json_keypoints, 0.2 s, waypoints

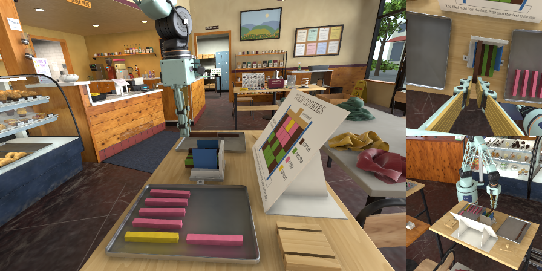R 710 299 150, 2 1 -100, -56 -83 -2, 12. Base. Camera 489 -356 367, 38 86 -33, 90 -42 -5
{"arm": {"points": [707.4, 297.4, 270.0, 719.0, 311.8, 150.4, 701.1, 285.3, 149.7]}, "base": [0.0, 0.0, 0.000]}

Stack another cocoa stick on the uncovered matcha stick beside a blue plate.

{"arm": {"points": [683.1, 267.0, 263.0, 691.8, 279.1, 143.0, 674.8, 254.1, 143.1]}, "base": [0.1, 0.1, 0.000]}
